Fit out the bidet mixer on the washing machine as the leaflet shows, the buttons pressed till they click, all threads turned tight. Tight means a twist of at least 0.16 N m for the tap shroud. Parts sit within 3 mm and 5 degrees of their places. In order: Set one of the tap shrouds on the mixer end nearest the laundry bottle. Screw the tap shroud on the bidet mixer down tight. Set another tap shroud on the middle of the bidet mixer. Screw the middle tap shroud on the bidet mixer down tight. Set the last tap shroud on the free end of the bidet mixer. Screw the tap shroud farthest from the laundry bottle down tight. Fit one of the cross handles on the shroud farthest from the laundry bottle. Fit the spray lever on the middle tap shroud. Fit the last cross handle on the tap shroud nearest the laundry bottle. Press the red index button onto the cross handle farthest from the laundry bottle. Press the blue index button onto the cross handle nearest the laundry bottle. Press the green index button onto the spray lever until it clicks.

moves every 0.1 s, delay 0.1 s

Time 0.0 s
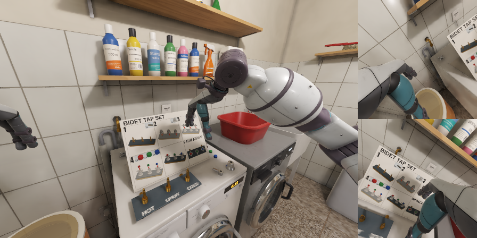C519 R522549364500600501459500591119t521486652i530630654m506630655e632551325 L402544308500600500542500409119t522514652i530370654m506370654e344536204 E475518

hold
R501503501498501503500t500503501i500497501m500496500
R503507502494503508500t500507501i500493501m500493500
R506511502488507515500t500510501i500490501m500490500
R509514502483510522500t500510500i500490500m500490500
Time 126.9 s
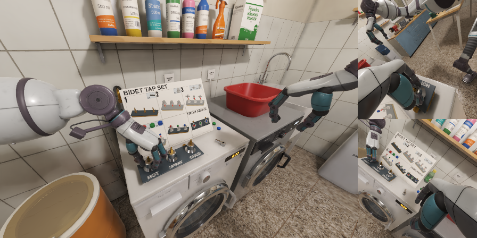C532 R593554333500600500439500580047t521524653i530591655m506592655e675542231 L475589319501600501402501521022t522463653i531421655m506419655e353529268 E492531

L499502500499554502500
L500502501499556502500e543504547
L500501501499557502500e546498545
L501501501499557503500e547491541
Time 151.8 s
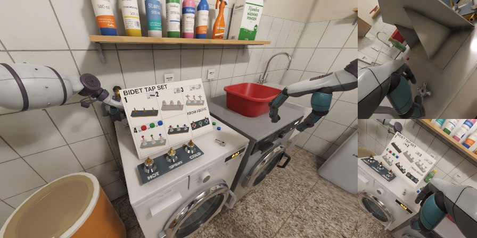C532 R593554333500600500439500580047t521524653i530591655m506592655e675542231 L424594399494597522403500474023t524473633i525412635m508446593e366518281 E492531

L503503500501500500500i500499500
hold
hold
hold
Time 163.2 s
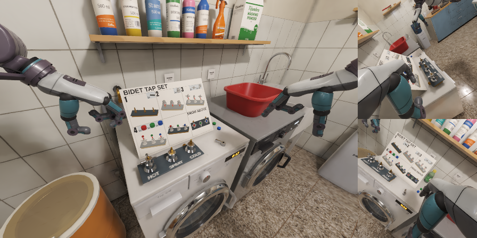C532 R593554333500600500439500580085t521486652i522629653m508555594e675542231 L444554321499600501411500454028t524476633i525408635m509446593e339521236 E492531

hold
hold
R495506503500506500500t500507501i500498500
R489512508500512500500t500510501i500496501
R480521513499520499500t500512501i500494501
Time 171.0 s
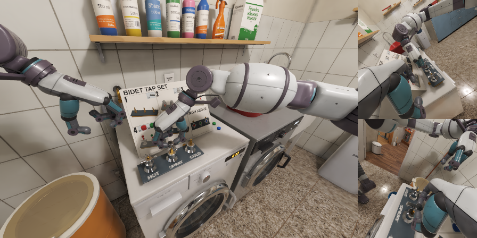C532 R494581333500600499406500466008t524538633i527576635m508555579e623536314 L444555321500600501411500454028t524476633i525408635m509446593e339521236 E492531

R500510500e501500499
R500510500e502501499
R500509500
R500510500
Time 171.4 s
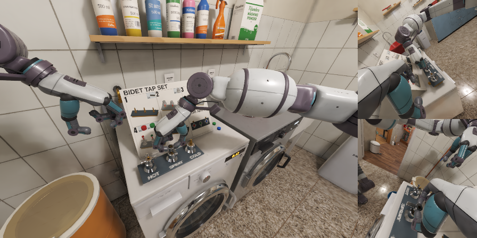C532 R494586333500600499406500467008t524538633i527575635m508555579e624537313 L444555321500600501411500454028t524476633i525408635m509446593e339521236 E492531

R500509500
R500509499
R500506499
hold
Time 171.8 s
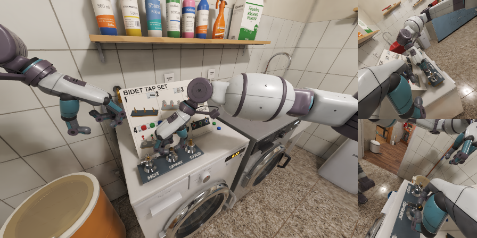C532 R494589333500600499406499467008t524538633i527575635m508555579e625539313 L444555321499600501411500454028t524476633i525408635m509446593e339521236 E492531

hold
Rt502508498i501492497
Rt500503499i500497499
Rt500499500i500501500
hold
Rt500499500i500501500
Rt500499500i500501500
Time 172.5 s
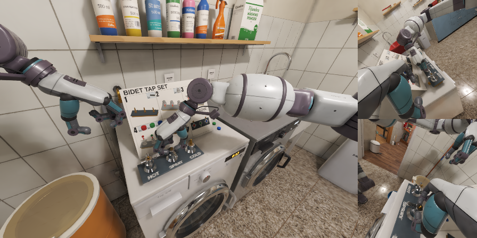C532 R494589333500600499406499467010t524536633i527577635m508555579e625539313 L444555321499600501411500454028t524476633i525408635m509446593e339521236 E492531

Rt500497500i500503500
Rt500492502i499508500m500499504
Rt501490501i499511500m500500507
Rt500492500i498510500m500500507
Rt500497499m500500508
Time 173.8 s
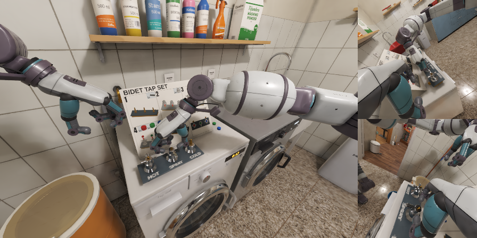C532 R494585333500600499406500467027t524525633i525591635m508555593e624538313 L444555321500600501411500454028t524476633i525408635m509446593e339521236 E492531

R514484501500504500500
R521487500500506500500
R531489500500509499500
R540488501500512499500e535495470
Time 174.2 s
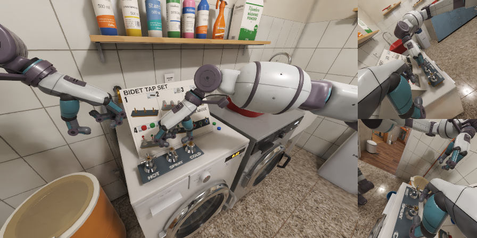C532 R500579333500600499404500472027t524525633i525591635m508555593e630535309 L444555321500600501411500454028t524476633i525408635m509446593e339521236 E492531

R551486500500515500500e542493459
R559484500500517500500e546497451
R563483500500517500500e546500446
R563485500500517499500e541502446
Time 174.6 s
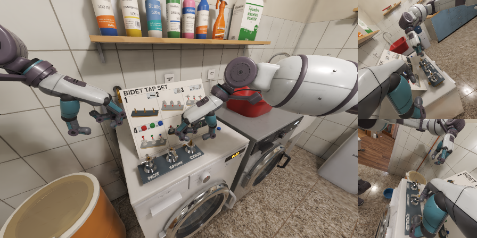C532 R521573333500600500400500493027t524525633i525591635m508555593e647533292 L444555321500600501411500454028t524476633i525408635m509446593e339521236 E492531

R562484501500518499500e536503445
R562484501499518499500e532503444
R563483501499518499500
R563483501500518499500
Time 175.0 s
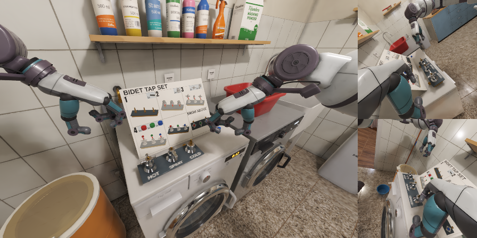C532 R548566333500600500402500520027t524525633i525591635m508555593e664534268 L444555321500600501411500454028t524476633i525408635m509446593e339521236 E492531

R563484501500518499500
R562484501500518499500
R558485501500517499500
R551486501500515499500
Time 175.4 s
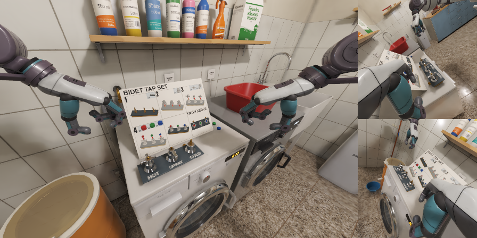C532 R575559333499600500411500545027t524525633i525591635m508555593e672538245 L444555321500600501411500454028t524476633i525408635m509446593e339521236 E492531

R538490501499511499500
R526493502500507499500
R512497502
R503499501500501499500
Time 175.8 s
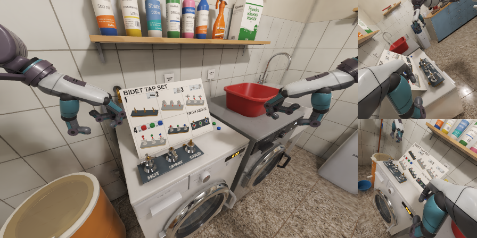C532 R593554333499600500420500560027t524525633i525591635m508555593e675540234 L444555321500600501411500454028t524476633i525408635m509446593e339521236 E492531

hold
hold
R500499500 L500499500
R500495500e500496500 L500495500e500509505
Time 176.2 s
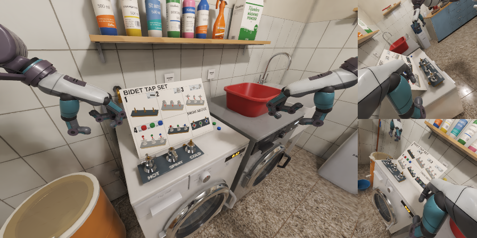C532 R593554333500600500421500561027t524525633i525591635m508555593e675540234 L444555321500600501411500454028t524476633i525408635m509446593e339521236 E492531

R500489500e500488499 L500489499e500516509
R500482500e500479498 L500482499e501513510
R500476500e500475499 L500476500e502506511
R500472499500500500500e500475501 L501472500e504503512
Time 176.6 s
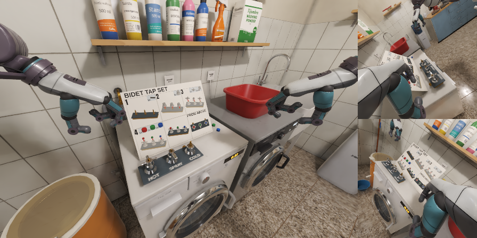C532 R593553334500600500421500561027t524525633i525591635m508555593e675540235 L443554322499600501411500454028t524476633i525408635m509446593e339530240 E492531

R500471500e500477501 L501472500e505501511
R500474500e500478501 L500474501e504498509
R500477500e500479500 L500477501e504495508
R500478500e500479500 L500479500e504495507
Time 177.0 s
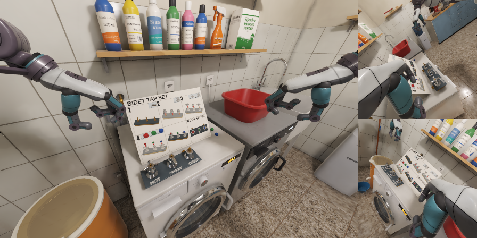C532 R593552337500600500421500561027t524525633i525591635m508555593e674540238 L443552325500600501411500454028t524476633i525408635m509446593e340540247 E492531

R500478500e500479500 L500478500e505495507
R500478500e500480501 L501477500e506497509
R500480501e500481501 L500481500e507501509
R500487501e500482499 L500487501e507503507
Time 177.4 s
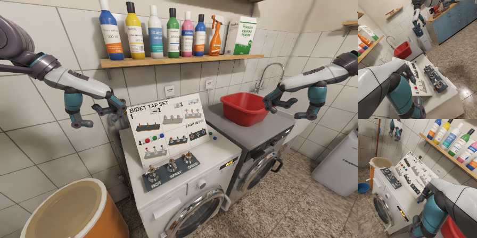C532 R593552339500600500421500561027t524525633i525591635m508555593e674541240 L443552327499600501411500454028t524476633i525408635m509446593e342548253 E492531

Re500487498 L500495501499499500500e507508506
Le504510504
hold
hold
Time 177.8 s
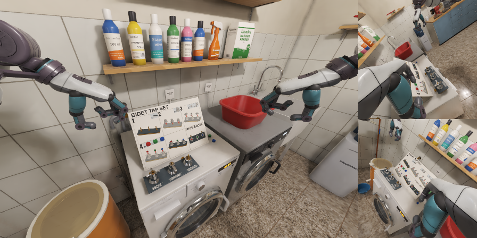C532 R593555341500600500421500561027t524525633i525591635m508555593e674541241 L443556329500600500411500454028t524476633i525408635m509446593e345557257 E492531

R500499500
hold
B500499501
B499498502
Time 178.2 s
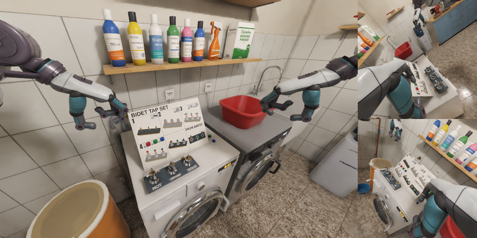C532 R593555341500600500421500561027t524525633i525591635m508555593e674541241 L443555329499600500411499454028t524476633i525408635m509446593e345558257 E492531

B498496504
B498495505
B497493507
B497491509
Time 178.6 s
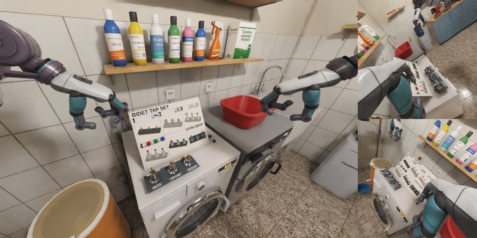C532 R593555341500600500421500561027t524525633i525591635m508555593e674541241 L443555329499600500411499454028t524476633i525408635m509446593e345558257 E492531

B496489511
B495488513
B494486514
B494485516
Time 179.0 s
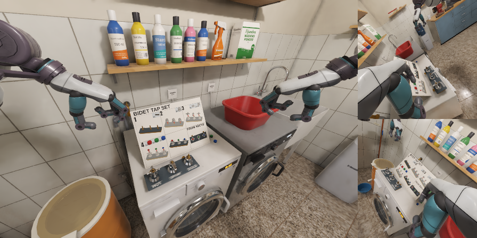C532 R593555341500600500421500561027t524525633i525591635m508555593e674541241 L443555329499600500411499454028t524476633i525408635m509446593e345557257 E492531

B494483518
B493481519
B492480520
L501500500 B492479522
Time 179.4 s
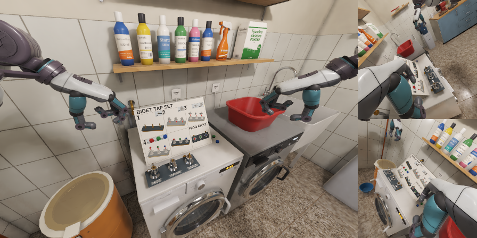C532 R593555341500600500421500561027t524525633i525591635m508555593e674541241 L443555329499600500411500454028t524476633i525408635m509446593e345557257 E492531

B492477524
B491475526
B490474527
B490472528
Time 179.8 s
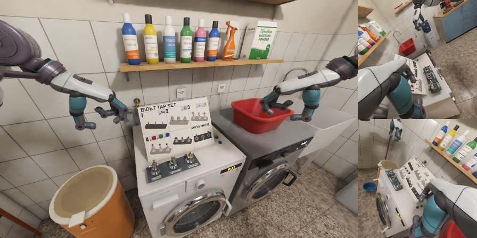C532 R593555341500600500421500561027t524525633i525591635m508555593e674541241 L443556329499600500411500454028t524476633i525408635m509446593e345558257 E492531

B489471529
B489470531
B489469532
B488468533
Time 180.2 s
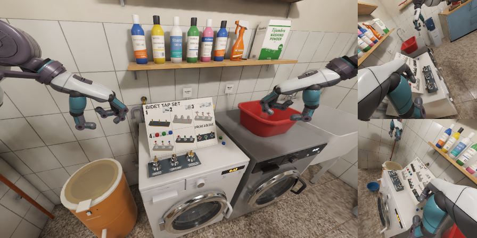C532 R593555341500600500421500561027t524525633i525591635m508555593e674541241 L443555329499600500411500454028t524476633i525408635m509446593e345558257 E492531

B488467534
B487465535
B487464536
B487463538
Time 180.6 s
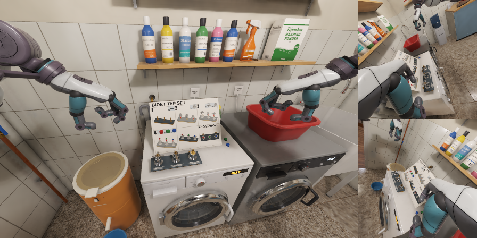C532 R593555341500600500421500561027t524525633i525591635m508555593e674541241 L443555329500600500411500454028t524476633i525408635m509446593e345558257 E492531

B487463538
B486462539
B486461540
B486460541
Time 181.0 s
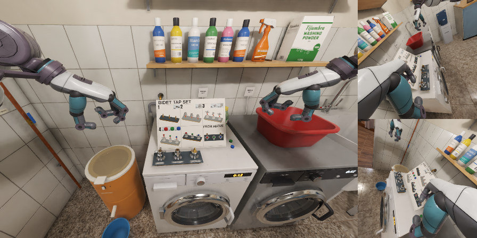C532 R593555341500600500421500561027t524525633i525591635m508555593e674541241 L443555329499600500411500454028t524476633i525408635m509446593e345558257 E492531

B486460541
B485460541
B485459541
B485458542
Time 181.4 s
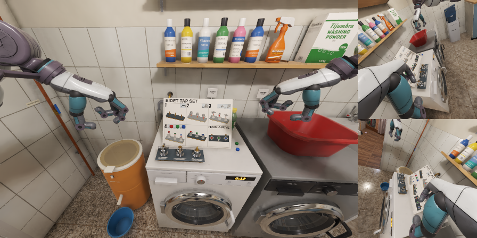C532 R593555341500600500421500561027t524525633i525591635m508555593e673541241 L443555329499600500411500454028t524476633i525408635m509446593e345558257 E492531

B485458543
B485458543
B485458543
B486458543
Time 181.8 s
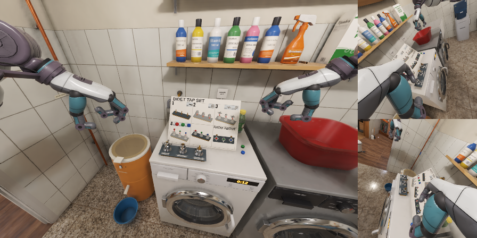C532 R593555341500600500421500561027t524525633i525591635m508555593e674541241 L443555329499600500411500454028t524476633i525408635m509446593e345558257 E492531

B486458543
B485458543
B485458543
B485458543
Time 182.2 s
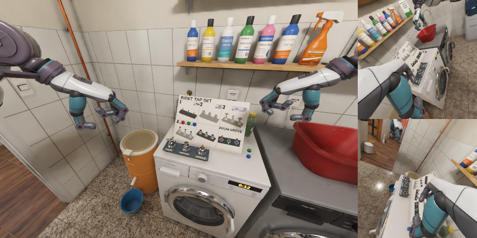C532 R593555341500600500421500561027t524525633i525591635m508555593e674541241 L443555329499600500411500454028t524476633i525408635m509446593e345558257 E492531

B485458542
B485459542
B485459542
B486460541
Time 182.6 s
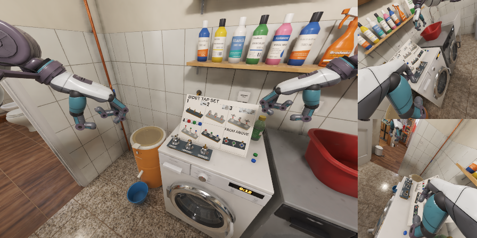C532 R593555341500600500421500561027t524525633i525591635m508555593e674541241 L443555329499600500411500454028t524476633i525408635m509446593e345558257 E492531

B486460540
B486461540
B486462540
B486463538
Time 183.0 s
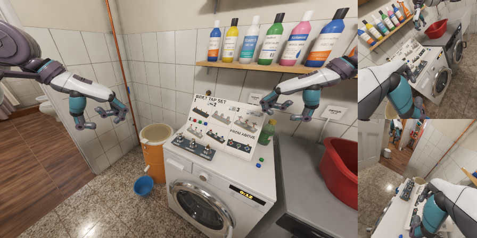C532 R593555341500600500421500561027t524525633i525591635m508555593e674541241 L443555329499600500411500454028t524476633i525408635m509446593e345558257 E492531

B487463537
B487464537
B487465536
B488466534
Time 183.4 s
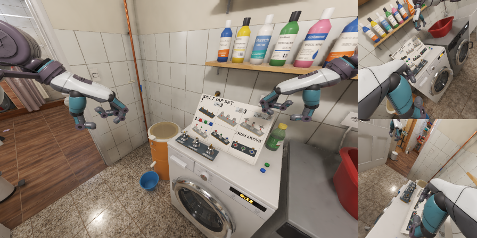C532 R593555341500600500421500561027t524525633i525591635m508555593e674541241 L443555329499600500411500454028t524476633i525408635m509446593e345558257 E492531

B488467533
B488468533
B489470532
B490471530
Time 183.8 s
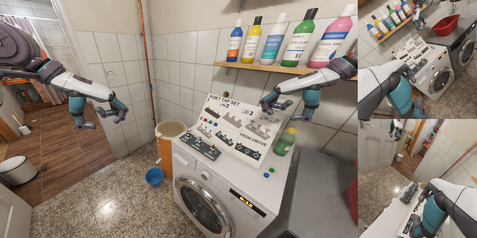C532 R593555341500600500421500561027t524525633i525591635m508555593e674541241 L443555329499600500411500454028t524476633i525408635m509446593e345558257 E492531

B490472528
B490473527
B490475526
B491477524
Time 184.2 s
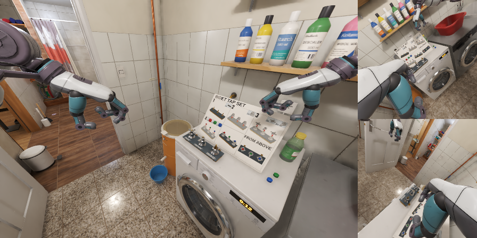C532 R593555341500600500421500561027t524525633i525591635m508555593e674541241 L443555329499600500411500454028t524476633i525408635m509446593e345558257 E492531

B492478523
B492479521
B493481520
B493482518
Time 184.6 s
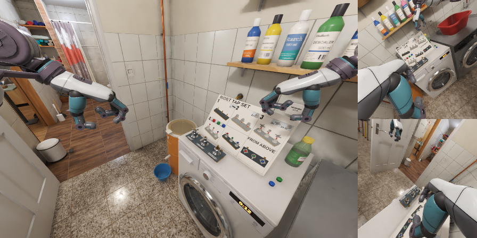C532 R593555341500600500421500561027t524525633i525591635m508555593e674541241 L443555329499600500411500454028t524476633i525408635m509446593e345558257 E492531

B494484517
B494486515
B495487513
B496489511
